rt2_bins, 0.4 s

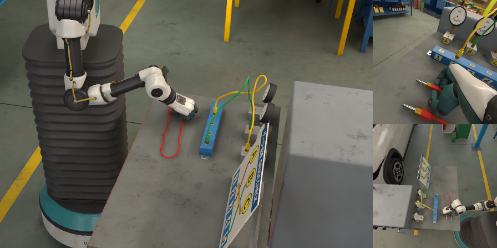R 429 -208 -4, 3 36 -93, 100 -10 -1, 5, tips 18 31 106, 18 59 108, 6 43 74, -10 40 66, -21 39 60. Base. Camera 412 -1885 1214, 1 80 -60, 100 1 3

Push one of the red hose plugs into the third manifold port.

0 128 128 133 128 128 128 255 130 137 123 130 121 124 128 128 124 128 128 125 129 128 126 128 128 128
